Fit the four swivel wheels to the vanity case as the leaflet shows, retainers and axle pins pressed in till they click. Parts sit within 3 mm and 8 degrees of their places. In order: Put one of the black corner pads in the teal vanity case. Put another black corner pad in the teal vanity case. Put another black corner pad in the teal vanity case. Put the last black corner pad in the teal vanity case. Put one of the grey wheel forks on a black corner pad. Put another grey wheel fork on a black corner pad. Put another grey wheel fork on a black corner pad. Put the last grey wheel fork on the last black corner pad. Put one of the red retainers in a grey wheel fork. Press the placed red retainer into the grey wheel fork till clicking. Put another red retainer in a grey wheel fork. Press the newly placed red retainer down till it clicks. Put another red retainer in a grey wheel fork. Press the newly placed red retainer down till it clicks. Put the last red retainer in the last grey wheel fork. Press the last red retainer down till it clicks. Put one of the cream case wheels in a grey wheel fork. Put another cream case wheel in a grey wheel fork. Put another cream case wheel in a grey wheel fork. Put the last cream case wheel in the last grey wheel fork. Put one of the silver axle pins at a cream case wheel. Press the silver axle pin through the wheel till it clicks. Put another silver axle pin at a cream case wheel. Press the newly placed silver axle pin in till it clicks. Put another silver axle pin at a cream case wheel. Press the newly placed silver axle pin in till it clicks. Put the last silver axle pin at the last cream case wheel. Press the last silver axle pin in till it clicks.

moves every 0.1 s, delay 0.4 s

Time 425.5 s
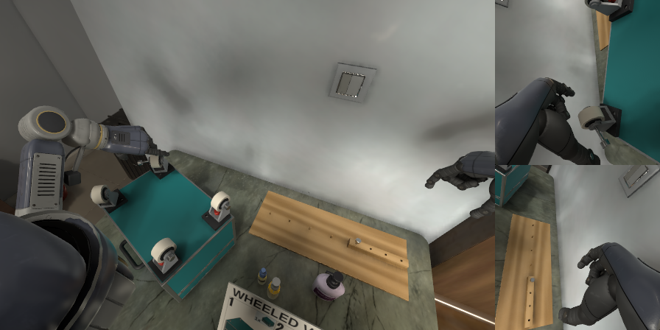C547 R608596312500600500441500581048t515504624i515590625m506544574r490540566l479539559e627583226 L427614360492586550401500485072t515512623i515394623m506457577r490460566l479461560e404612272

L498515507500501500500i500502501
L498517509
L499516508500500500500
L499513506
L499506503
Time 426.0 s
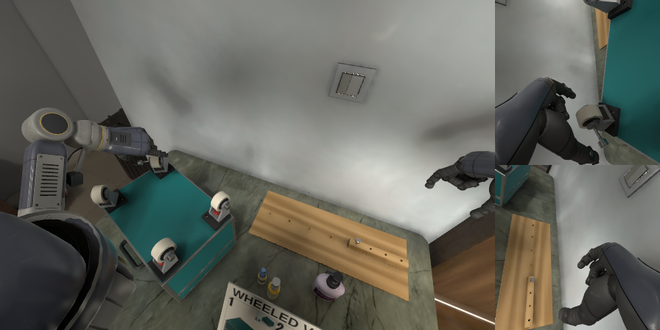C547 R608596312500600500441500581048t515504624i515590625m506544574r490540566l479539559e627583226 L426617361492586550401500485064t515507624i515399625m506456574r490460566l479461560e405613272

hold
hold
L500499499t500495500i500502500
L501499500t500488500i500510500
L501499500500499500500t500488500i500510500
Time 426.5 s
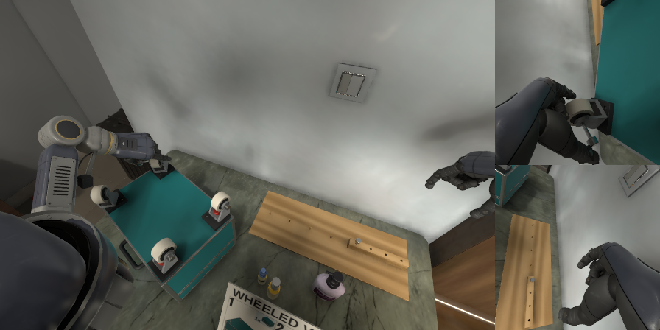C547 R608596312500600500441500581048t515504624i515590625m506544574r490540566l479539559e627583226 L426624365493587549401500486064t515507624i515400626m506456574r490460566l479461560e407615273

Lt500496500i500509499
Lt500496500i500503500
Lt501477500i501520501m500500498r500500498l500499498
L501499498t502455494i502539496m500500497r500500497l501500497
L502499499t504443485i505555486m500500497r500500497l501500497
L502500499i505553484m500500497r500500497l501499497
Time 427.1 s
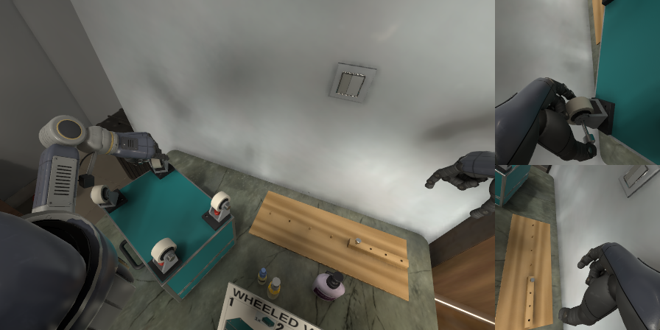C547 R608596312500600500441500581048t515504624i515590625m506544574r490540566l479539559e627583226 L426624365492587549401500485051t515498624i515408625m506456574r490460566l479461560e407615274

L502499499t505448481i507555480m500500497r500500497l501500497
L501499499500500500500t505454478i508558472m500500497r500500497l500500498
L502499498t504459483i505551480m500500497r500500497l500500498
L503499498t503466488i504544486m500500497l500500498
L504498499t503475493i504537492m500500497r500499497l500499498
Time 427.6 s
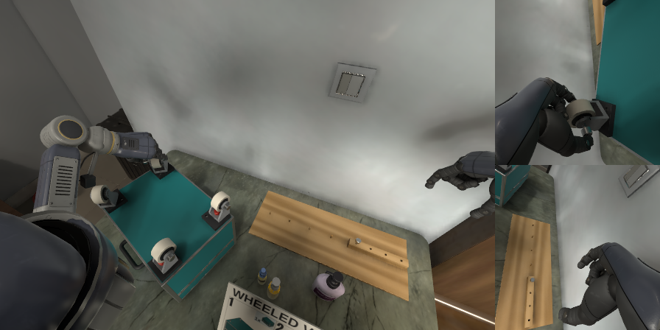C547 R608596312500600500441500581048t515504624i515590625m506544574r490540566l479539559e627583226 L427624365493587550401500486027t515479624i516417626m506456571r490460563l479461556e407615274

L505499498t502483496i499528495m500500497l500499498
L504500497t501504500i494504500m500500506r500500505l500501504
Li497503500m500499508
Li498503500m500499507l500501504
Lt501497500i498504500m500500504l500500502
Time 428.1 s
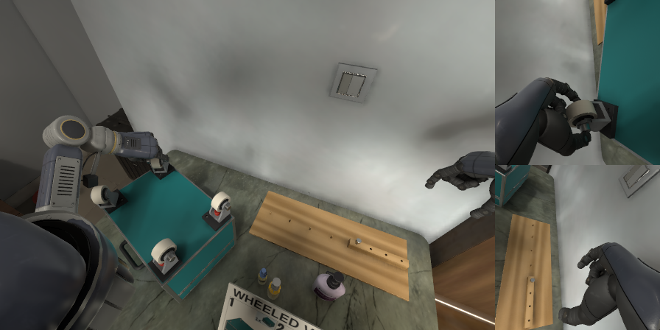C547 R608596312500600500441500581048t515504624i515590625m506544574r490540566l479539559e628583226 L428624366493586550401500485028t514480624i522420625m506456566r490460558l479460553e408615274

Lr500500502l500500502
Lt501495500i500504500
Lr500500502l501500502
Lt500494499i501505499
L499500499500503500500
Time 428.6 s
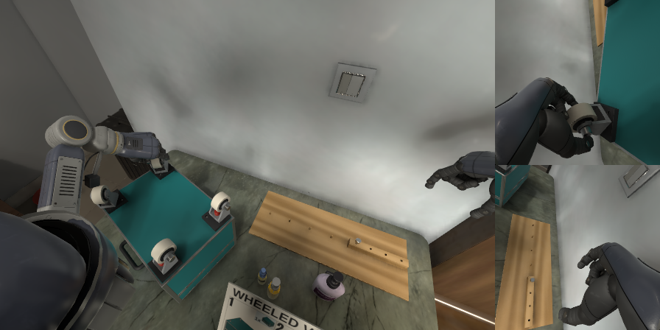C547 R608596312500600500441500581048t515504624i515590625m506544574r490540566l479539559e627583226 L429624365493587549401500486033t515487625i514422625m506456573r490460563l478461557e408615274

L499500499500506500500t500493499
L498499499500509500500i501506500
L498499499500511500500t499493499
L497499499500512500500t499492499i501507500
L497499499500513500500i501507499
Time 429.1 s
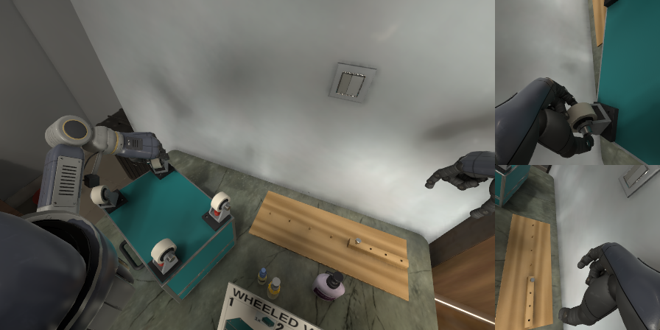C547 R608596312500600500441500581048t515504624i515590625m506544574r490540566l479539559e627583226 L429624366493587550401500487032t516486624i514422625m506456574r491460566l479461559e407615274

L497499500500514500500i502508499
L497499500500514500500t500492499
L497499500500514500500t500491499
L497499500500515500500
L497499500500515500500t500490500i500509499
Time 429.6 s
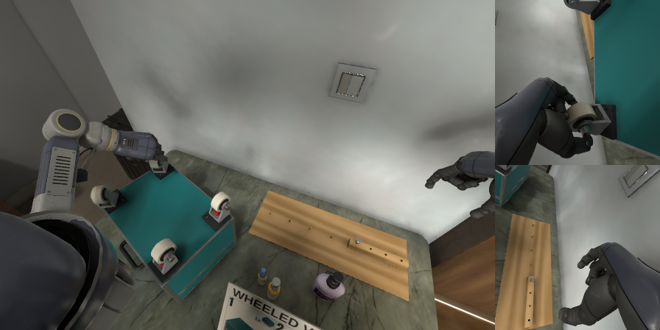C547 R608596312500600500441500581048t515504624i515590625m506544574r490540566l479539559e627583226 L428624366504587550400500508031t515485624i514421626m506456574r491460566l479461559e405611278

L497499501500515500500
L497499501500515500500
L498499501500515500500t501489499e497483516
L498499500500514500500i501510499
L498499500500514500500e496480513
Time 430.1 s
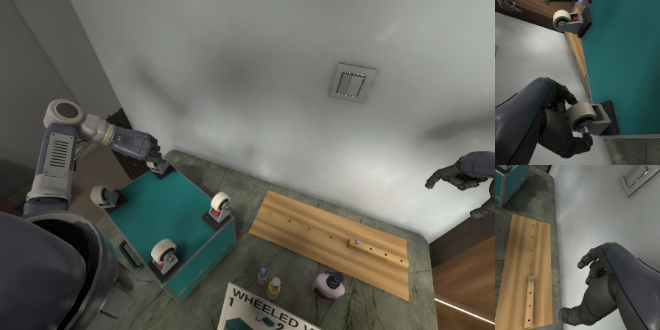C547 R608596312500600500441500581048t515504624i515590625m506544574r490540566l479539559e627583226 L427624366517587547406500535031t515485624i516422626m506456574r491460566l479461559e403605285

L498499501500513500500
L498499501500512500500t501488498i501511499e499481514
L499499501500511501500
L499499500500509501500t501488498e500485511
L499499500500506500500t501488498
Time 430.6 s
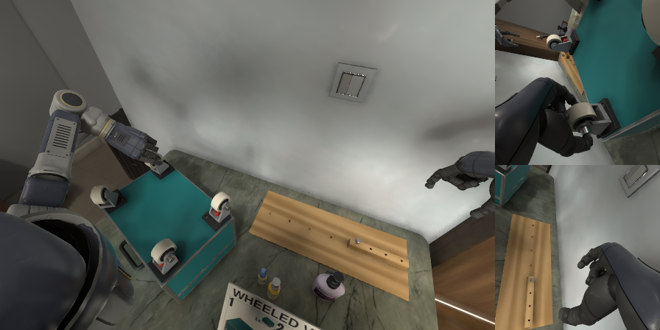C547 R608596312500600500441500581048t515504624i515590625m506544574r490540566l479539559e627583226 L426624367530587540420500559031t515485625i515422625m506456574r491460566l479461559e401596293

L500499499i501512498
hold
Lt501487498i501513498
Li500513498
Lt501489498i500510498
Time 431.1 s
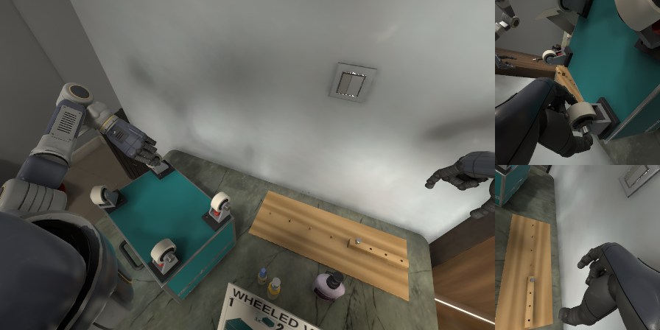C547 R608596312500600500441500581048t515504624i515590625m506544574r490540566l479539559e627583226 L426624367536587534431500573031t515484624i515421626m506456574r491460566l479461559e401588299

Lt501499500i500501500
Lt500503500i500496500
Lt500505500i501494500
Lt499506500i500493500
Lt499508500i500493500
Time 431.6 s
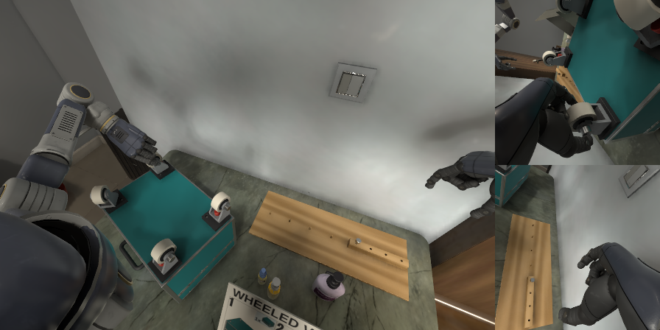C547 R608596312500600500441500581048t515504624i515590625m506544574r490540566l479539559e627583226 L426624368537587534432500573031t515485624i514422625m506456574r491460566l479461559e401588299

Lt500507500i500494500
hold
hold
hold
hold
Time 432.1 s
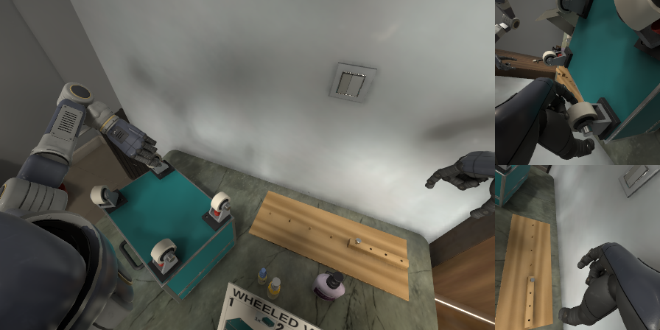C547 R608596312500600500441500581048t515504624i515590625m506544574r490540566l479539559e627583226 L426624368537587534432500573042t515492624i515413625m506456574r491460566l479461559e401588299

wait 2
L498495497
L496489495e495492498
L494482493e490484495
L492476492e488479494
L492477492e490482495
L494482493e493485496
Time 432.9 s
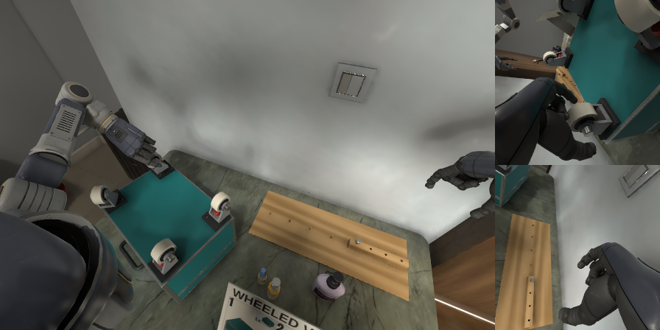C547 R608596312500600500441500581048t515504624i515590625m506544574r490540566l479539559e627583226 L425623367537587534432500573048t515496624i515410625m506456574r491460566l479461559e401588299

L497489495e496490498
hold
L500499499
hold
hold
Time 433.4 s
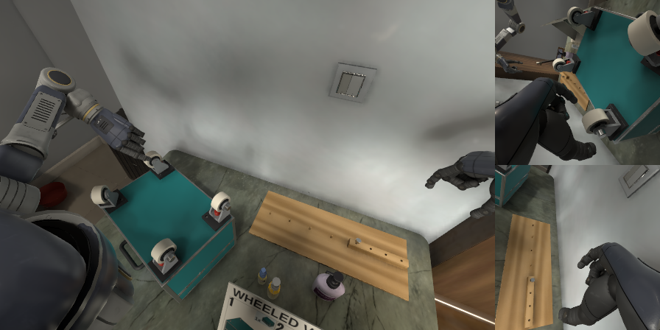C547 R608596312500600500441500581048t515504624i515590625m506544574r490540566l479539559e627583226 L422613364537587534432500573048t515496624i515410625m506456574r491460566l479461559e395579296

Lt500501500i501498500m500500502
Lt500505501i503494501m499498516
Lt500511500i506489500m498486536
Lt500513499i507488499m499455546
Lt500510498i506491498m501442533
Li503495499m502455514
Lm502476501
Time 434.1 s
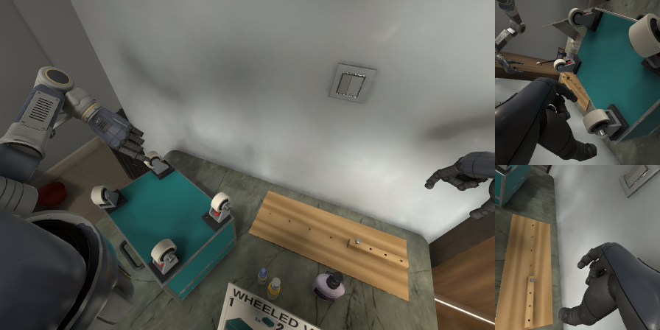C547 R608596312500600500441500581048t515504624i515590625m506544574r490540566l479539559e627583226 L421612364537587534432500573054t515500625i517405626m506456584r491460566l479461559e395578295

hold
hold
L509494496500498500500t500496501i500502501m500501500e496496496
L521490494500496500500t500485501i500510501m500510500e493495492
L534486490499494501500t500484501i500511501m500512500e494500490
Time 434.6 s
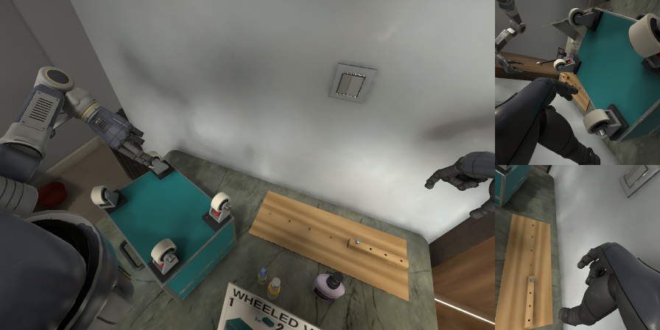C547 R608596312500600500441500581048t515504624i515590625m506544574r490540566l479539559e627583226 L421612364537587534432500573096t515512623i524394624m506396626r491460566l479461559e395578295

L546486487498492501500t500487500i500512500m500512500e496505490
L554494485497490500500t500488500i500511500m500512500e498511491
L558505485497489500500t500488500i500512500m500512500e500515492
L558514485498489500500t500492500i500512500m500512500e505523496
L558518485498489500500t500495500i500505500m500506500e508524499
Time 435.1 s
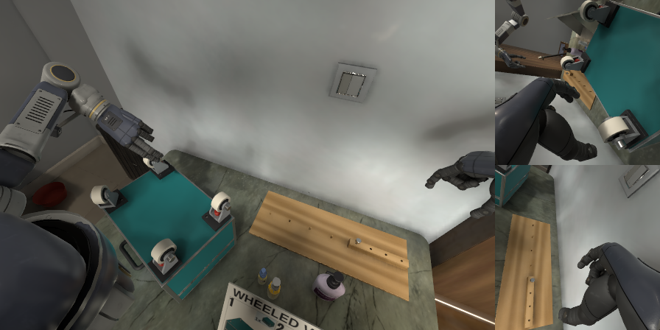C547 R608596312500600500441500581048t515504624i515590625m506544574r490540566l479539559e628583226 L432608361533588535427500568078t515497624i524405625m507404625r491460566l479461559e393577292

L558519485498489500500i500505500m500505500e509521502
L558519485498489500500t500496500e510516506
L558519485498489500500t501480496i499511498m499510497r500500498l500499498e511512510
L557519486498488500500t500495499i500503499m500503499r499500500l500499500e514509515
L557519486497489500500t500505500i500499500m500499500l500500501e517508520
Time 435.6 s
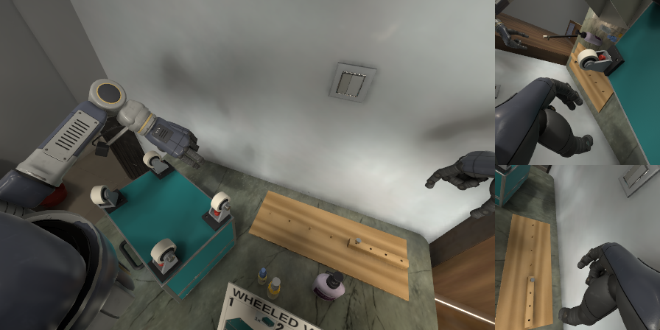C547 R608596312500600500441500581048t515504624i515590625m506544574r490540566l479539559e627583226 L463613354524590537415502552050t515485624i524420625m507420625r491460566l479461559e394586288

L558520486498489500500m500496502e521507525
L558520486498489500500t500507501m500498501r500500501e525507528
L558519485498489500500
L557519486498489501500
L557520486498489501500
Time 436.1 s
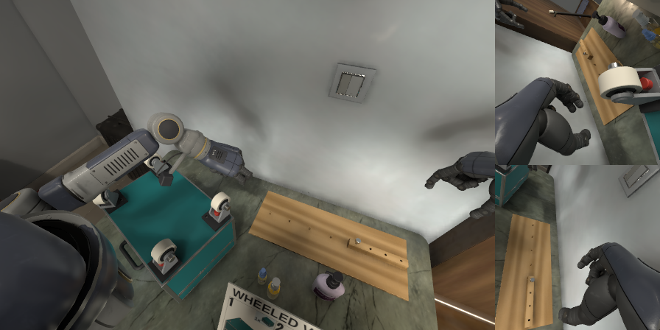C547 R608596312500600500441500581048t515504624i515590625m506544574r490540566l479539559e627583226 L494624347516592536406503533040t515479624i523425625m506424625r490460566l479461559e400592295

L558520486498489500500
L558520486499488500500
L557520486499488501500
L557520487498489501500e561512511
L557520487498489500500e562508507
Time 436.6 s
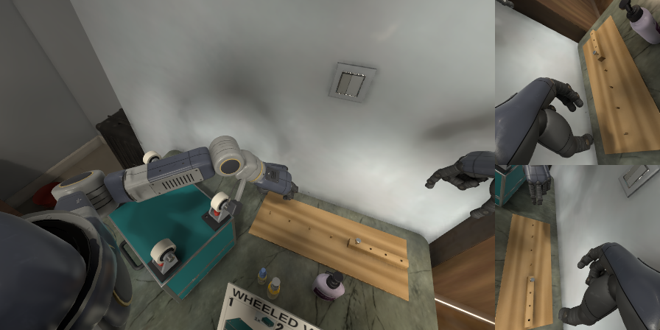C547 R608596312500600500441500581048t515504624i515590625m506544574r490540566l479539559e627583226 L525634339507594534401503512045t515484624i523424625m506423625r490460566l479461560e418596311

L557520487499488501500e563506502
L557520487499488501500e565504497
L557520487498489500500e564500492
L554519488498490500500e561497487
L548517489499490500500e556494484
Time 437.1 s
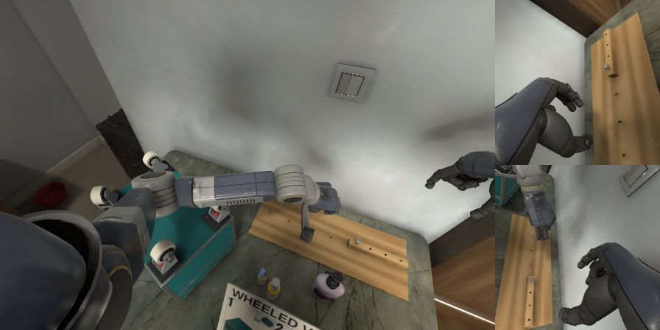C547 R608596312500600500441500581048t515504624i515590625m506544574r490540566l479539559e627583226 L556645332499595530400502491045t515483624i523424625m506423625r490460566l479461560e449604319

L537513491500492500500
L525509494500495500500
L512505498500497500500
hold
hold
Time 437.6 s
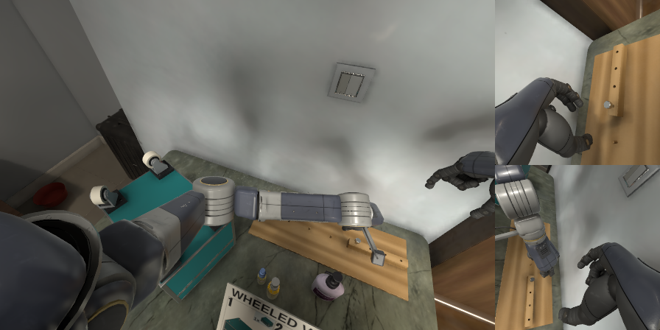C547 R608596312500600500441500581048t515504624i515590625m506544574r490540566l479539559e627583226 L582654326493597525404500473045t515483624i523424625m506423625r490460566l479461560e482603314

hold
hold
hold
hold
L497500500
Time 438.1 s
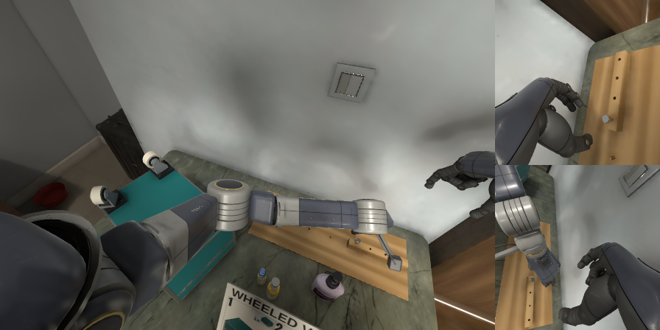C547 R608596312500600500441500581048t515504624i515590625m506544574r490540566l479539559e627583226 L589657324492597524405500468045t515483624i523424625m506423625r490460566l479461560e490602311

hold
L498499500
hold
hold
L500508497t500494500i500504500m500505500
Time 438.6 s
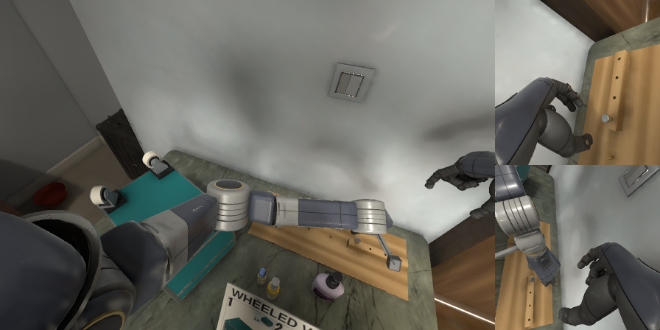C547 R608596312500600500441499581048t515504624i515590625m506544574r490540566l479539559e627583226 L589657325492597525405500468045t515483624i523424625m506423625r490460566l479461560e490602311

L501517494
L502524492i500504500m500505500
L502526493t500496500i500504500m500505500
L500523495t500497500i500504500m500505500
L499518498t500497500i500504500m500505500
L499510499t500496500i500504500m500505500
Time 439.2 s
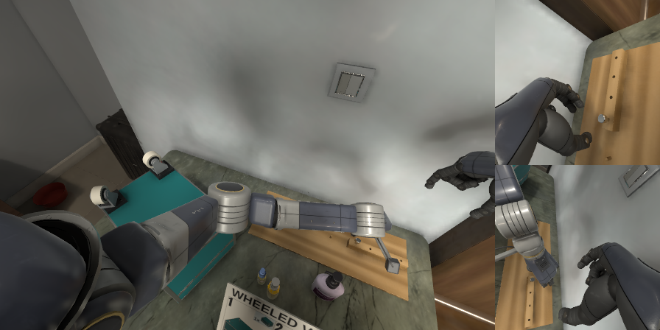C547 R608596312500600500441500581048t515504624i515590625m506544574r490540566l479539559e627583226 L590661324491597525405500468038t515479624i523426625m506427625r490460566l479461560e491603309

Li500504500m500505500
Lt500496500i500504500m500505500
Lt500496500i500504500m500505500
Lt500496500i500504500m500505500
Lt500496500i500504500m500505500
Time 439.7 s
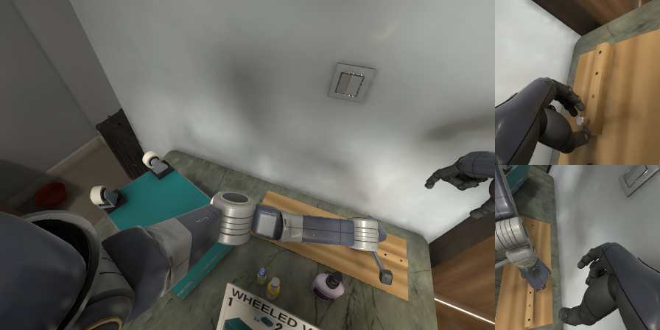C547 R608596312500600500441500581048t515504624i515590625m506544574r490540566l479539559e627583226 L590672322491597525405500468027t515475624i523432625m506434625r490460566l479461560e492606305

Lt500496500i500504500m500505500
Lt499496500i500504500m500505500
Lt499501500i500504500m500500499
Li500504500
Li500505500
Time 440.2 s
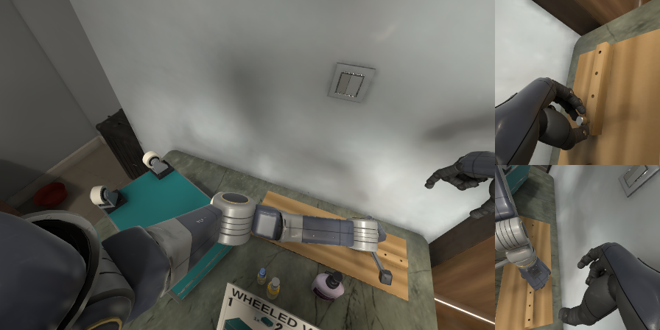C547 R608596312500600500441500581048t515504624i515590625m506544574r490540566l479539559e627583226 L590672322492597525405500468014t516469624i523438625m506442625r490460566l479461560e492606305

Lt501492498i500501499m500504499l500500499
Lt502482495i499504498m500508498r500500497l500500498
Li499504498l501500497
L498498499t502481494i498508497m499509496r500500497
L498491499t501483494m499510495r500500497l501499497
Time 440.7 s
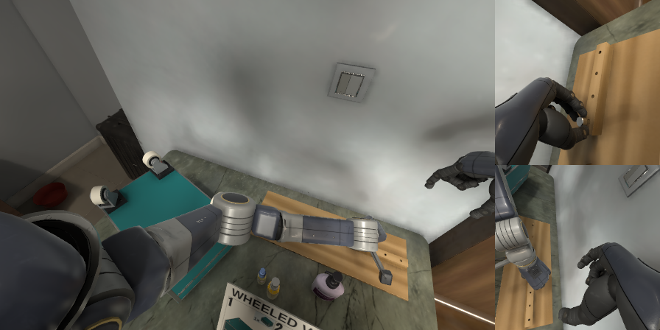C547 R608596312500600500441500581048t515504624i515590625m506544574r490540566l479539559e627583226 L590672322492597525405500468012t515470625i524444626m506443625r490460566l479461560e492606305

L499483500i498509496r500500497e500493507
L500478500r500500497l500500498e500491508
L498475499r500500497l500500498e499492507
L493470501499500499500e492494510
L486464504498499496500r500499497l500499498e482497514
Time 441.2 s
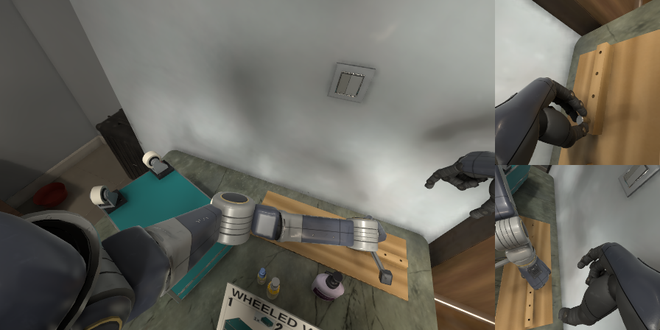C547 R608596312500600500441500581048t515504624i515590625m506544574r490540566l479539559e627583226 L590670322491597525405500468008t516466624i523443625m506444625r490460563l479461557e492606306

L471463508495497491500t501482494m499510495l500499498e461506516
L457463512493496487500t501480492i498511496m499511494e443514513
L449463515492496485500t501477491m499512493r500499499l500499499e436518506
L448463515492496485500t501476490i498512495m499512493l500499499e437517498
L449464515492496485500t501477491r500499499e440515491
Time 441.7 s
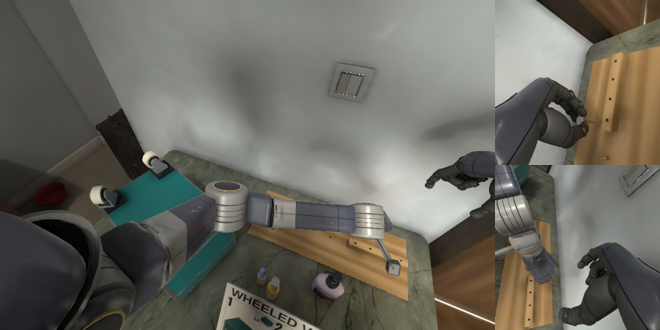C547 R608596312500600500441499581048t515504624i515590625m506544574r490540566l479539559e626583226 L588655323494597524405502468007t516466624i523443625m506444625r490460559l479460553e487603312

L450464514492496485500m500512494r500499499e444513485
L450464514492496485500e448512481
L450464515492496485500e452509478
L449465515491496485500
L449465515491496485500
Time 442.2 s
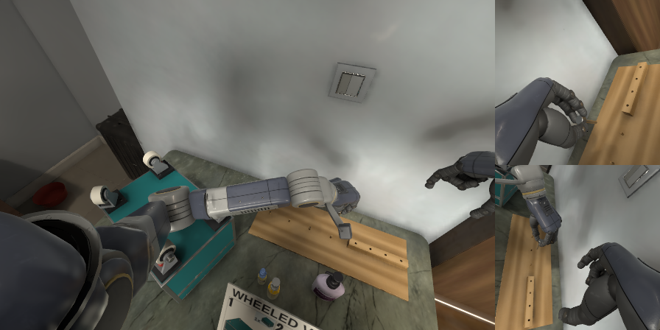C547 R608596312500600500441500581048t515504624i515590625m506544574r490540566l479539559e627583226 L564636330520597511412522459006t516465624i524443625m504445624r490459557l478458551e455612313

L450464515492496485500
L450464515492496485500
L450465515492496484500e477503476
L450465515492496484500e482502478
L450465515491496485500e487501482
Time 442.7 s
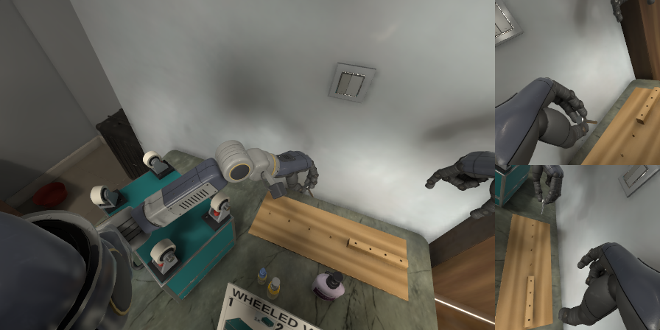C547 R608596312500600500441499581048t515504624i515590625m506544574r490540566l479539559e627583226 L538616337546589500424539448006t516465624i524444625m506445625r490458556l478458551e430617299

L451465514491496485500e490500486
L453467513492496485500e492500490
L457470512494497486500e493499493
L467476509495498490500
L477484506496498493500t499481493i498510497r499499500
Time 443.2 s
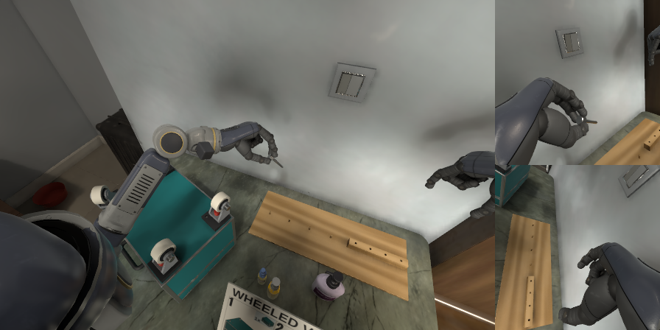C547 R608596312500600500441500581048t515504624i515590625m506544574r490540566l479539559e627583226 L512596345570571493442550436006t516465624i524444625m506445625r490458556l478458551e419619286

L488492503t499485495i498508497m500510495
hold
hold
Lt499483494i498507497m499509495
hold
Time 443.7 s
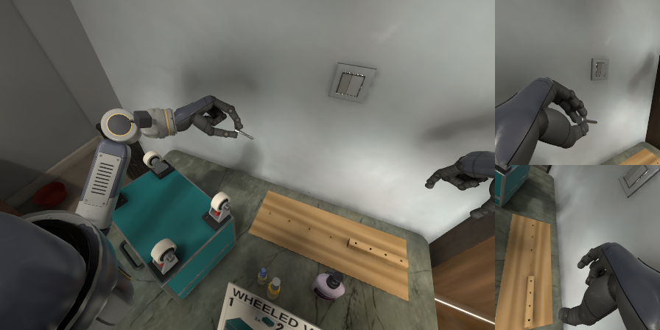C547 R608596312500600500441500581048t515504624i515590625m506544574r490540566l479539559e627583226 L493581350584554490457554428006t516465624i524444625m506445625r490458556l478458551e415618282

hold
L500499498
hold
hold
L500500499
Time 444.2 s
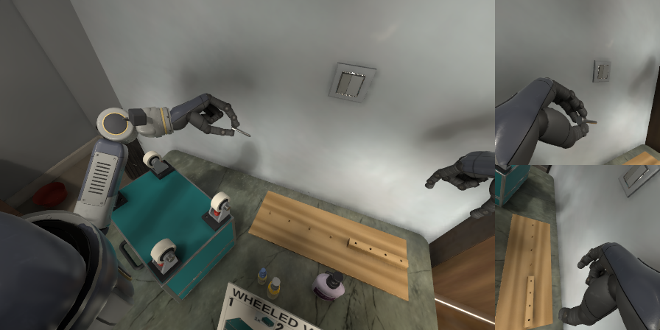C547 R608596312500600500441500581048t515504624i515590625m506544574r490540566l479539559e627583226 L492581351584553490458554427007t516466624i524444625m506445625r490457556l478458551e415618282

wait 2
B499503504
B494510517
B488519534
L493499498500500499500 B483528550
B479534560
